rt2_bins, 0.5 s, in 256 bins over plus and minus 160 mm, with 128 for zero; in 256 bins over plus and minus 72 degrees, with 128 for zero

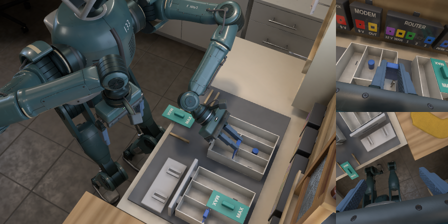R 379 -198 343, 0 1 -100, 0 -100 -1, 110. L 579 88 138, 85 20 -48, 23 -97 -1, 23. Base. Camera 810 -496 1108, -40 44 -81, 73 68 0

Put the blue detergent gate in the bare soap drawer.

0 128 128 128 128 128 128 0 128 130 120 127 128 129 255 128 128 128
